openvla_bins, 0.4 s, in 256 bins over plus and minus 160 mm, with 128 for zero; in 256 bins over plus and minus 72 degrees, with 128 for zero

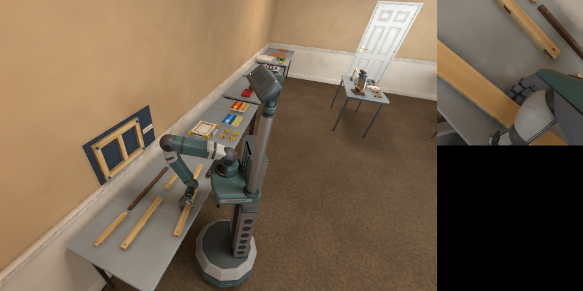R -222 452 1428, 28 84 46, -93 12 34, 65, tips 15 7 125, 21 87 126, 4 87 126. Base. Camera 1268, 4 -79 -61

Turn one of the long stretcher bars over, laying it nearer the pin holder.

142 130 126 127 128 128 174 128 128 128 128 128 127 128 127 127 128 128 128
